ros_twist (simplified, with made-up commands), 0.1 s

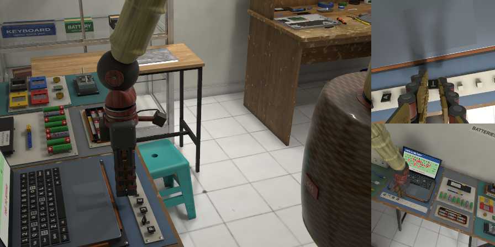R 585 -130 45, 0 0 -100, 1 -100 0, 15. Base. Camera 598 672 628, -16 -87 -47, -98 18 1

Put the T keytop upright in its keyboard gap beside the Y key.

twist: {linear: {x: 0.106, y: 0.108, z: 0.029}, angular: {x: -0.01, y: 0.01, z: -1.78}}
gripper: {position: 0.009}
cmd_vel: {linear: {x: 0.000, y: 0.000}, angular: {z: 0.00}}
